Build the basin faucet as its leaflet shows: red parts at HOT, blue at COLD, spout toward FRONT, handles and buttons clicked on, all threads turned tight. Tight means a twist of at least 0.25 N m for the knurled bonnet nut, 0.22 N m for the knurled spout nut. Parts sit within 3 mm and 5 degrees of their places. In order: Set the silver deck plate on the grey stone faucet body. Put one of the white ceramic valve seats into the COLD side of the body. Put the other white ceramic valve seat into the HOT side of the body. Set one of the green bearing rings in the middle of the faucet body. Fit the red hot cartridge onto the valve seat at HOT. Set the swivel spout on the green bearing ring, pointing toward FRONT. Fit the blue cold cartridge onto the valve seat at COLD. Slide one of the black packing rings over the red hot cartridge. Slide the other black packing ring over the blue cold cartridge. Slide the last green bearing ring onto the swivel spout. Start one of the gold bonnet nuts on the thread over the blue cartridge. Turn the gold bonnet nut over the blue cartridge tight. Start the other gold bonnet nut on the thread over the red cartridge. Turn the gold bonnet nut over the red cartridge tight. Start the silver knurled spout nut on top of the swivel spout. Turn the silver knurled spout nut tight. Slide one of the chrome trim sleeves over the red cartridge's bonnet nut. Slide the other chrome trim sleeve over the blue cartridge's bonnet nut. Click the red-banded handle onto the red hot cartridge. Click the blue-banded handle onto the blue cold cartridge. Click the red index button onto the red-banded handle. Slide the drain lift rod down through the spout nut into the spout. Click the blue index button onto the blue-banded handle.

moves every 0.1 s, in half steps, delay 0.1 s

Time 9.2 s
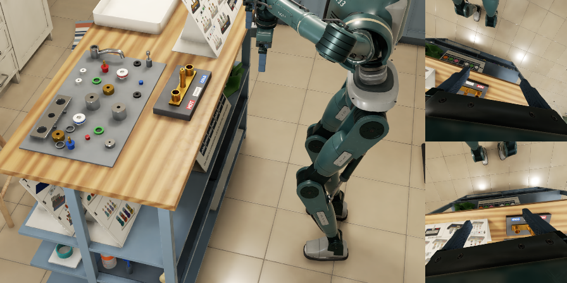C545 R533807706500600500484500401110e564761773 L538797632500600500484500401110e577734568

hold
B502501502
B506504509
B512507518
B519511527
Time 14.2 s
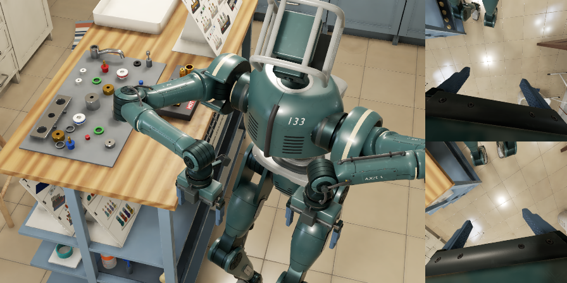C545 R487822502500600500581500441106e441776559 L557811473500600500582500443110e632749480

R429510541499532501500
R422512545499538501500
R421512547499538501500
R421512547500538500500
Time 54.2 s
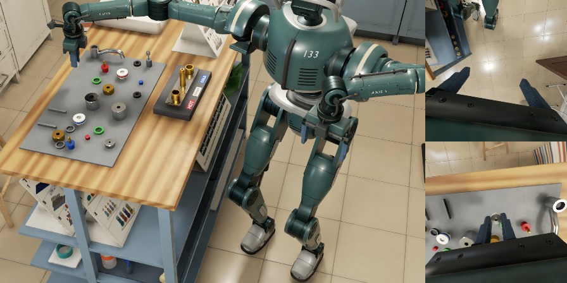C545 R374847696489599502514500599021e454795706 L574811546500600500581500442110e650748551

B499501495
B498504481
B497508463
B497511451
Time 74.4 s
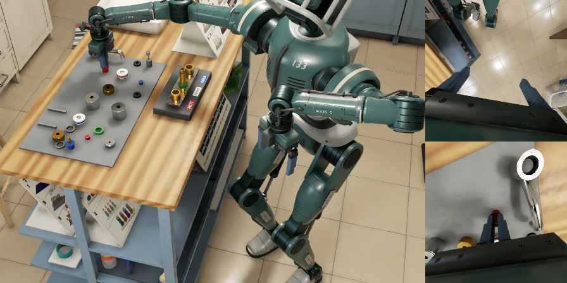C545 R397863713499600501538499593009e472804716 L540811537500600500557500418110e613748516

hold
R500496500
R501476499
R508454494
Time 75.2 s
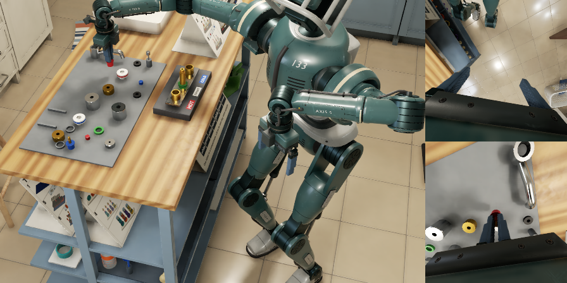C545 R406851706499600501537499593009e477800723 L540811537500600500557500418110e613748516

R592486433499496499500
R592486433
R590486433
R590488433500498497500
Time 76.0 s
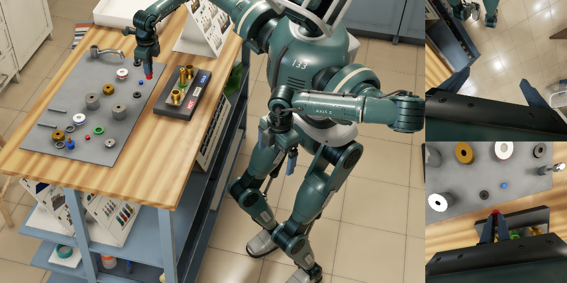C545 R445845678499600502533499594009e490791736 L540811537500600500557500418110e613748516

R590486433499496499500
R583488438
R566498449
R545508466499498499500
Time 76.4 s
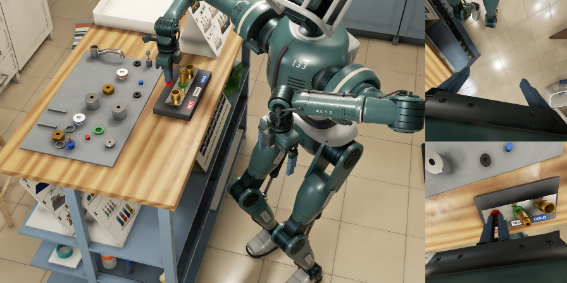C545 R463842664499600501531499595009e487792735 L540811537500600500557500418110e613748516

R523508481
hold
hold
R500500500
R500502500
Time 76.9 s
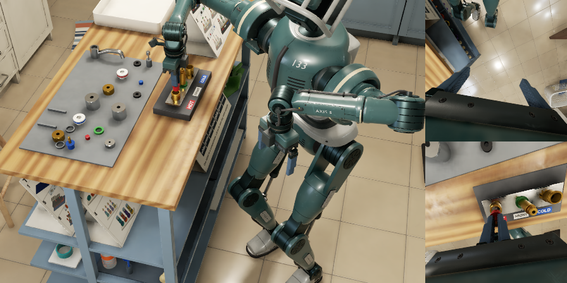C545 R467844661499600501530500595009e485795733 L540811537500600500557500418110e613748516

R499512501501500499500
R496522502
R496528502
R497530500
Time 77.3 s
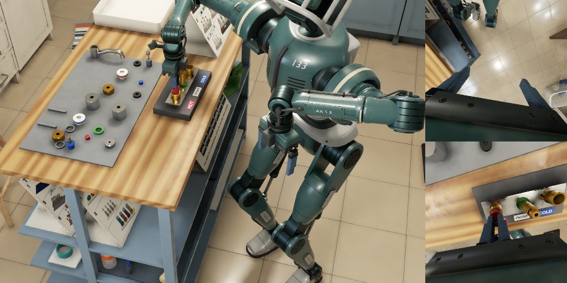C545 R467847661500600501530499595009e485795732 L540811537500600500557500418110e613748516

R500526500
R500520500
hold
R500502500
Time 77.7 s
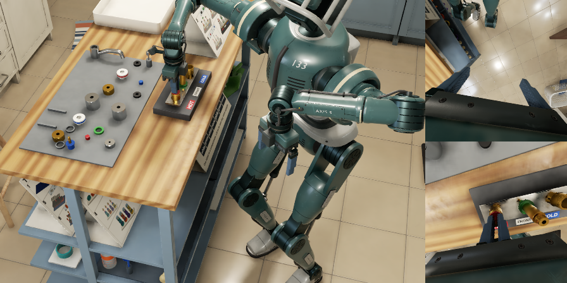C545 R467852661500600501530499595009e485796733 L540811537500600500557500418110e613748516

hold
hold
R500500500500500500510
hold
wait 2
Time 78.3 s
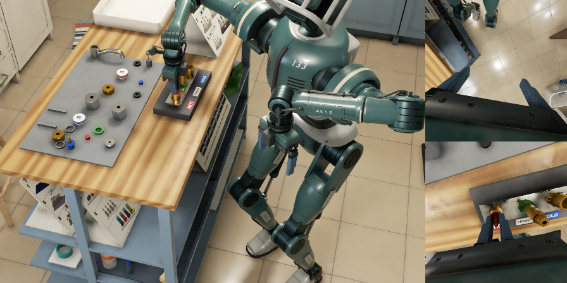C545 R467852661500600501530499595019e485796733 L540811537500600500557500418110e613748516

hold
hold
R500478500
R499454504
R487448523502504504500
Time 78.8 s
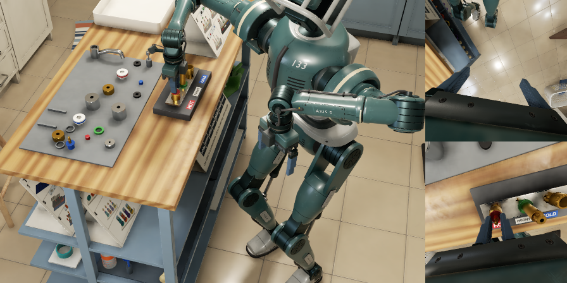C545 R467849661500600501530499595019e485796733 L540811537500600500557500418110e613748516

R472458551502506507533
R459476577503508508500
R451492591503508508500e562458542
R447500595503508508500e562468536
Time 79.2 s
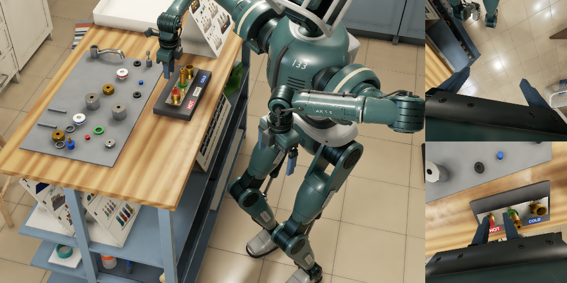C545 R460841673495600503535499594034e492788738 L540811537500600500557500417110e613748516

R446502597503508508500
R447502598505508510500
R447502598505506510500
R448500597503506508500
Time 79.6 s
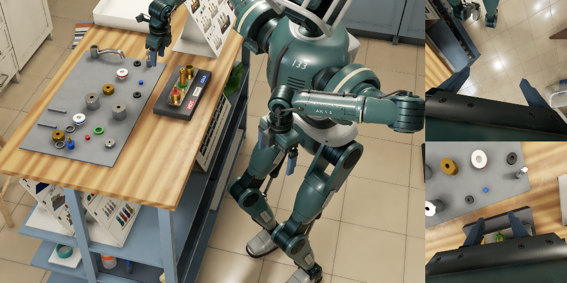C545 R449842694489599506540499592052e504781745 L540811537500600500557500418110e613748516

R451502591503508508500
R462508571504508507500
R473514546503504506500
R488510522502502504500
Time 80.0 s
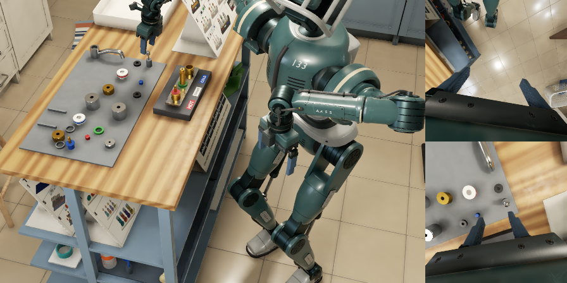C545 R439843712484598508545499590052e510778746 L540811537500600500557500418110e613748516

hold
R500500500
hold
B500500502
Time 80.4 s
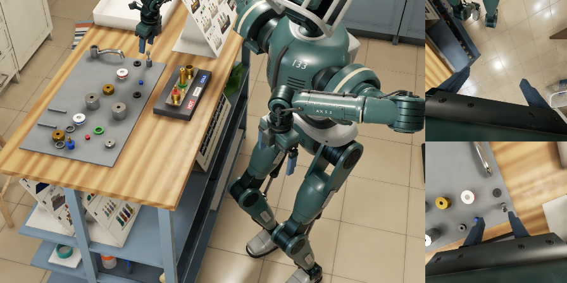C545 R438844713483598509545500589052e511777746 L540811537500600500557500418110e613748516

B501498512
B504495528
B507492544
B508491551
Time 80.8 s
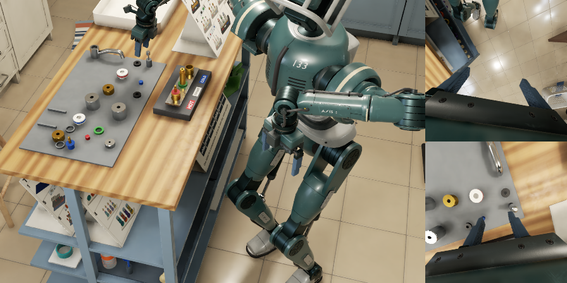C545 R433844706482598508540500592052e505777744 L544811536500600500561500421110e616748518

B507492546
B505495531
hold
hold
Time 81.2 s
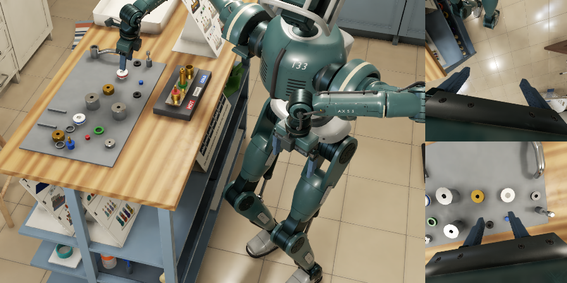C545 R421844689482598506529500596052e487777734 L552811533500600500570500429110e627748525

hold
hold
hold
R484502520
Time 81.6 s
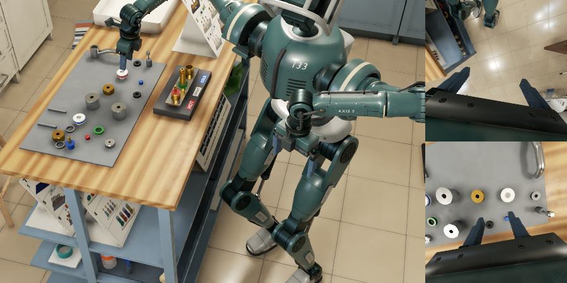C545 R422844689482598506529500596052e487777734 L552811533500600500570500428110e627748525

R466504542
R449508564
R438512579
R434512586
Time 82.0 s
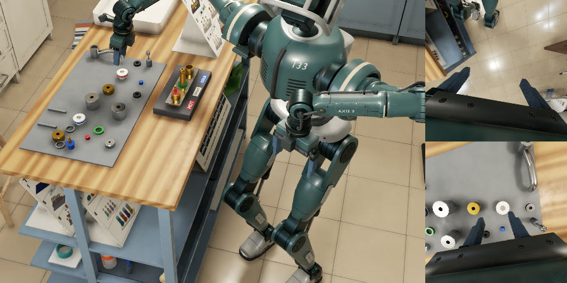C545 R413845700482598506529500596052e486778734 L552811533500600500570500428110e627748525

R431510586
R431510586501500501500
R432512585
R432512585
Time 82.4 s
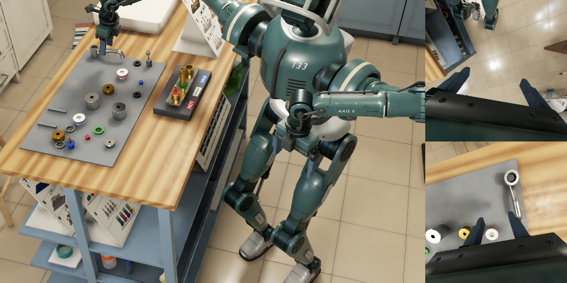C545 R399847719482598506529500596052e481781731 L552811533500600500570500428110e627748525

R436512580
R450516563
R468520541
R482512519
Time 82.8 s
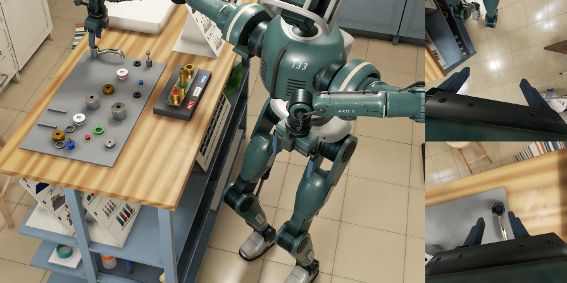C545 R387850734482598506529500596052e472789724 L552811533500600500570500428110e627748525

hold
R500500500501498501500
R500500500
hold
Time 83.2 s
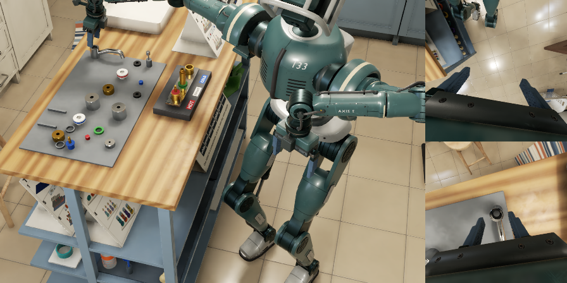C545 R385851736481598506528499596052e469791722 L552811533500600500570500428110e627748525

R499502499
R500520500501498501500
R500538500501496501500
R499542501501496501500
R499538501
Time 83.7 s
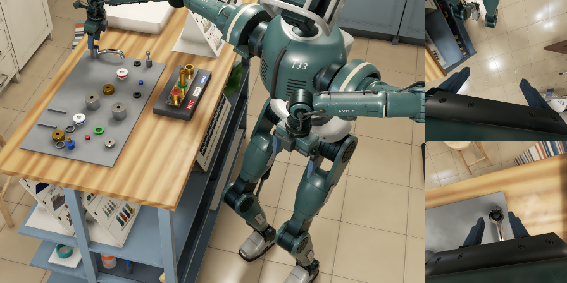C545 R385855735480598507527499596052e469791722 L552811533500600500570500428110e627748525

R500534500
R499530499500500500477
R499520501
hold
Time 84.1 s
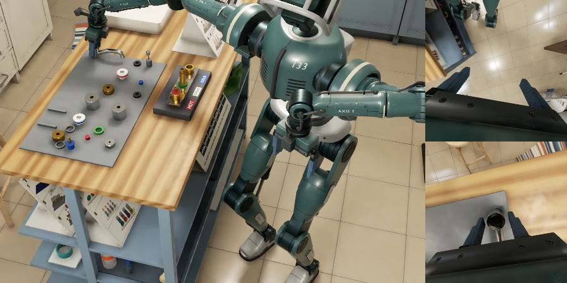C545 R385863735480598507526499597047e468793721 L552811533500600500570500428110e627748525

R500502500
hold
hold
R501486499500500500492
R501468499
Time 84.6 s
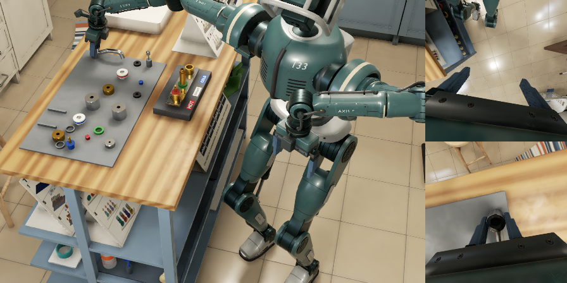C545 R385864736480598507526498597036e468793720 L552811533500600500570500428110e627748525

R503456500
R503456500
R501472499
hold
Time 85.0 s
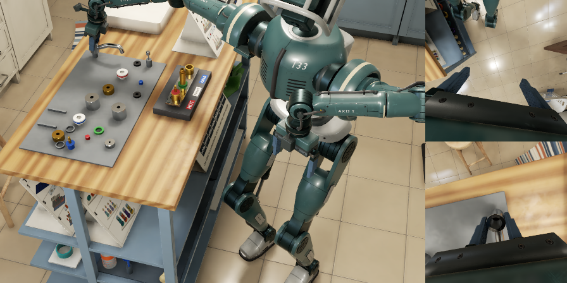C545 R385856735480598507526498597036e469791722 L552811533500600500570500428110e627748525

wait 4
R501500501
hold
hold
hold
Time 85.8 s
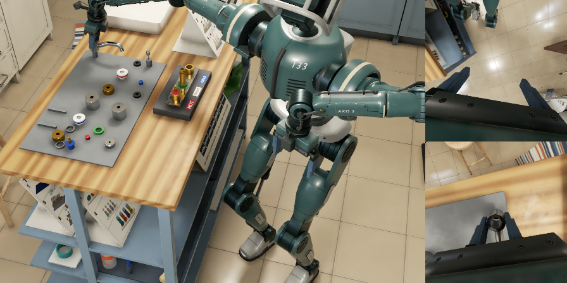C545 R385855736480598507526498597036e470790723 L552811533500600500570500428110e627748525

R515482492499496499500
R532464483499492499500e535474533
R558456472500490500500
R581462460499490499500
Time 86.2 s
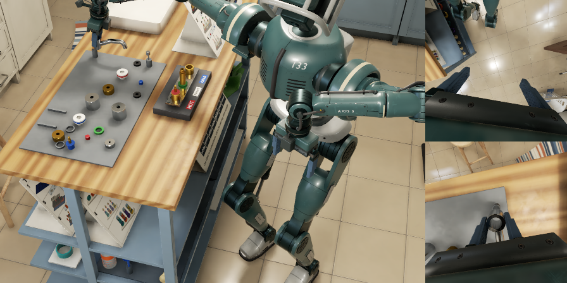C545 R390850733480598506523499597036e473787726 L552811533500600500570500428110e627748525

R593466456498488496500
R593468453498488496500
R594468451498488496500
R596468453498488496500e572464523
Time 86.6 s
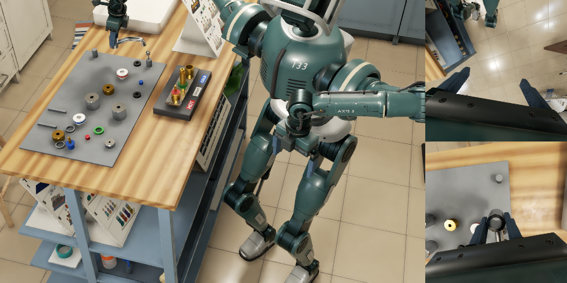C545 R410843723480598504514498599036e490776735 L552811533500600500570500428110e627748525

R596466453498488496500e574470520
R593466453500488497500e571472514
R593466453500488497500e570474510
R593468453498488496500e570478507
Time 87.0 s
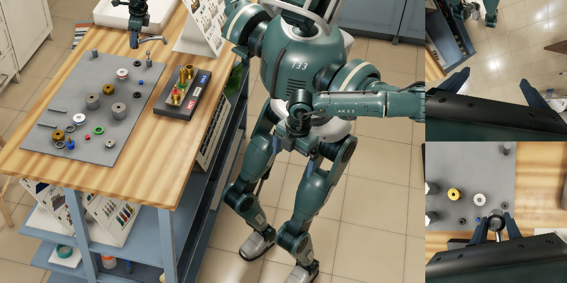C545 R430837713481598503505498600036e506769740 L552811533500600500570500428110e627748525

R593468453497488497500
R588470456499488499500
R571482465500490497500
R547496476500492497500
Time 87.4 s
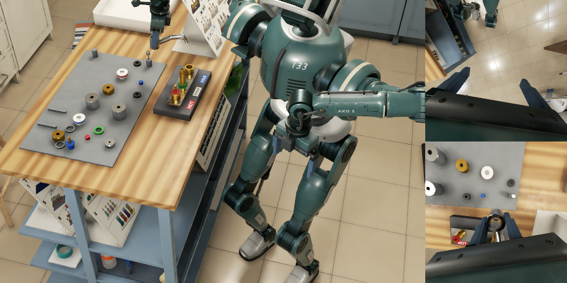C545 R450831703482598501497499600036e521764740 L552811533500600500570500428110e627748525

R524502486
hold
hold
hold
hold
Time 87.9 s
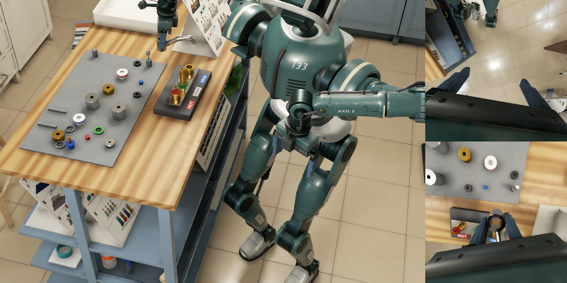C545 R454831701483599500495499600036e525764740 L552811533500600500570500428110e627748525

hold
R500498500
hold
R500498500
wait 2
B501501498
B505505494
B511511487
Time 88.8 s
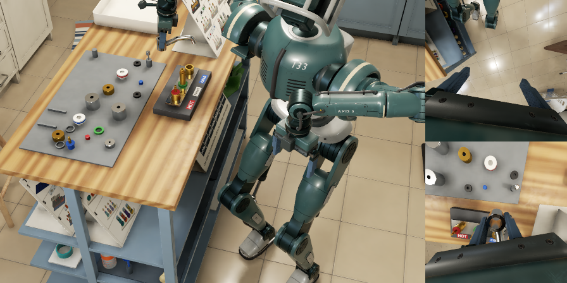C545 R454831701483599500495499600036e525763740 L552811533500600500569500428110e627748525

B517518480
B523523473
B527527468
R499498499 B531530464
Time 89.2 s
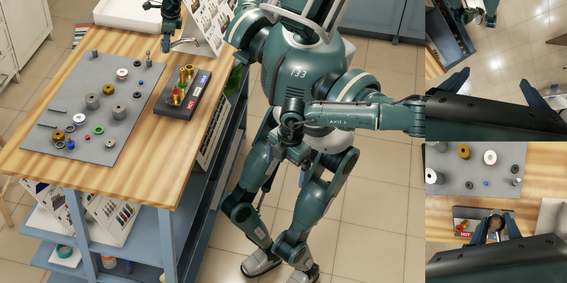C545 R459831697483599501502499600036e531763733 L545811523500600500564500424110e620748512

B533532462
B535533460
B535534459
B535534459
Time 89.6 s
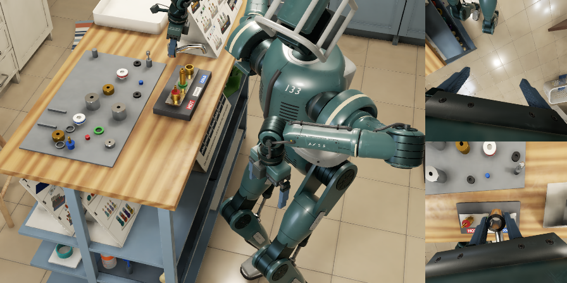C545 R465830690483599503513499599036e541763718 L530811507500600500555500417110e605748488

B534532461
B531529464
B527526468
R500500503499500499500 B522522473
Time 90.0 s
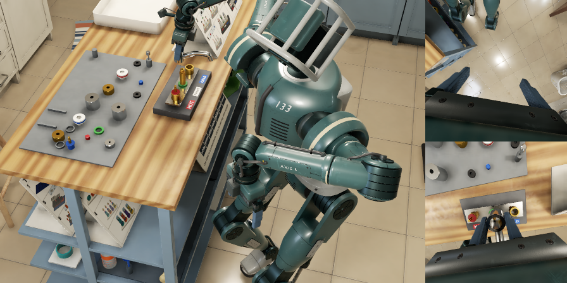C545 R471830682484599505525499597036e550763701 L514812493500600500545500411110e586748465

R501500501 B517517479
B512512486
B506506493
hold
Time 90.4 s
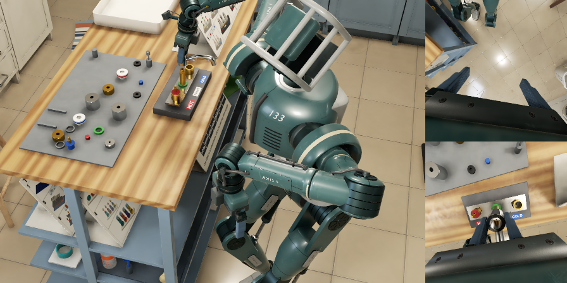C545 R473831679484599505530499595036e554764691 L506811487500600500540500408110e574748454

hold
hold
hold
R499500499
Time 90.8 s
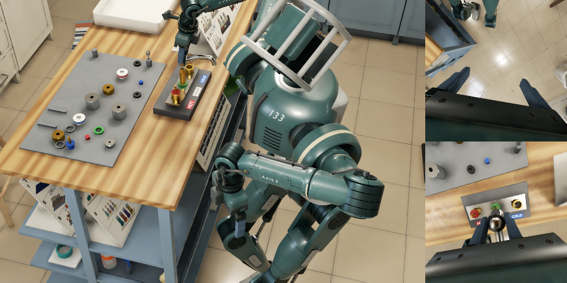C545 R474831679484599505530500595036e554764691 L506811487500600500540500408110e574748453

R498512496
R497524494500498500500
R497530494
R497530494
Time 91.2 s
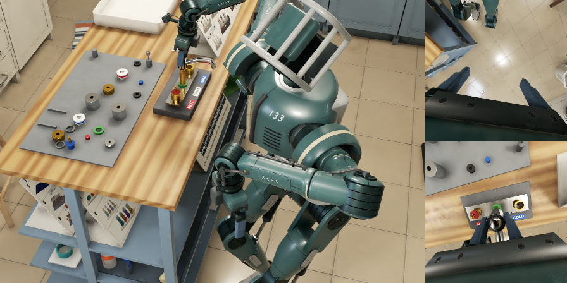C545 R473834678484599505529500596036e553764691 L506811487500600500540500408110e574748453

R500528497500500497500
R501528499
R500536500
R500542500
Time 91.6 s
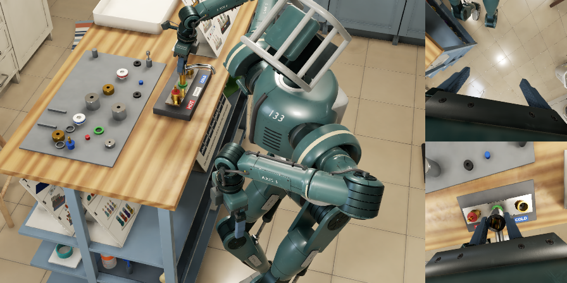C545 R473841678485599505529499596036e550764692 L506811487500600500540500408110e574748453

R500544500
R500542500e486512509
R500534500e490512507
R500522500
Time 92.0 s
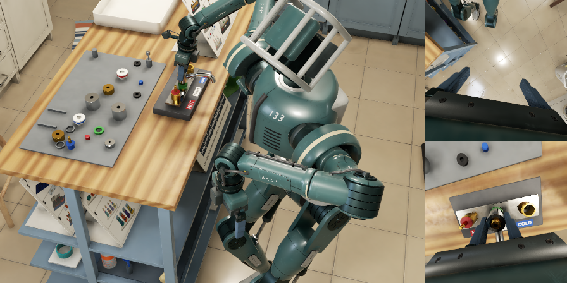C545 R473850678485599505529500596036e547766694 L506811487500600500540500408110e574748453

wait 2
R500500500
hold
R500502500500500500510
hold
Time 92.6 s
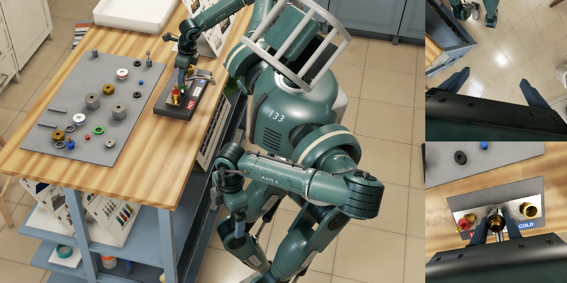C545 R473852678485599505529500596036e546767694 L506811487500600500540500408110e574748453

hold
hold
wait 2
R500478500
R499454499
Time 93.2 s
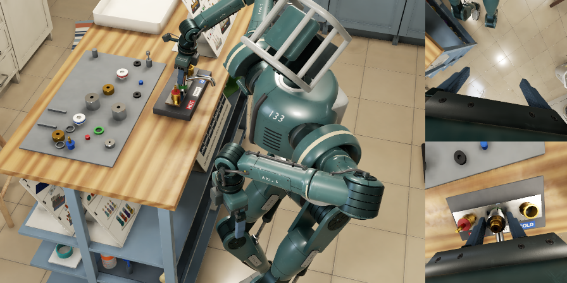C545 R473852678485599505529499596046e546767694 L506811487500600500540500408110e574748453

R499440499
R493440493500500500481
R467458474499500499500
R438482456498500496500
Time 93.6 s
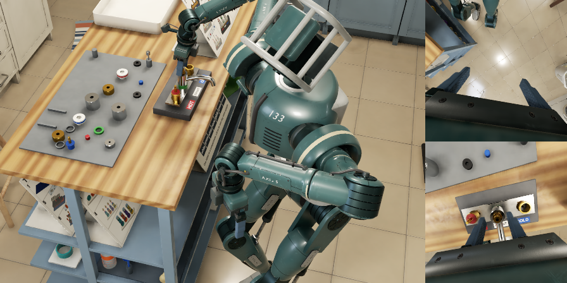C545 R472841677485599505529499596043e549764692 L506811487500600500540500408110e574748453

R420500442498500496500e391526527
R416508438498500496500e383540523
R417512437498500496500
R418512438498500496500
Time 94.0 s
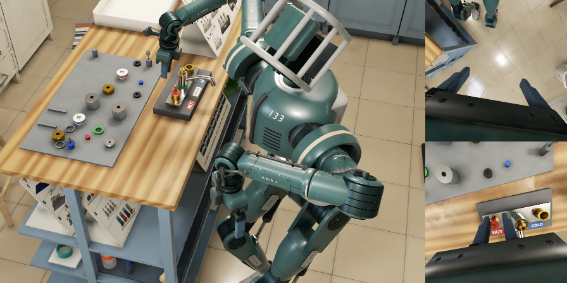C545 R457839666488599504529499596027e528769697 L506811487500600500540500408110e574748453

R416512438
R416512438499500499500
R418512438498500496500
R417512439498500496500
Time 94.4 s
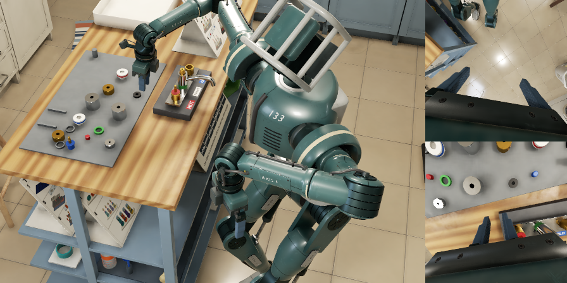C545 R438842653491599503529499596027e503783696 L506811487500600500540500408110e574748453

R416512438498500496500
R417510437
R417510437499498499500e415556424
R416512438499498499500e422536419
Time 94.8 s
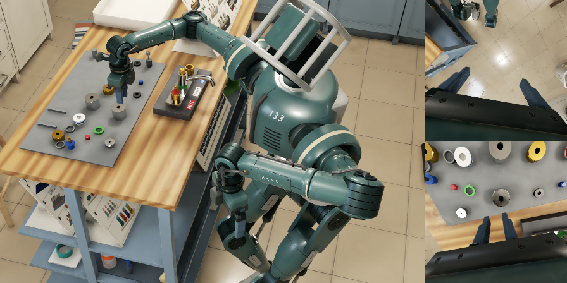C545 R420844640494600502529500596027e481802684 L506811487500600500540500408110e574748453

R416512438500500497500
R416510438500500497500
R416510438
R417510439499500499500
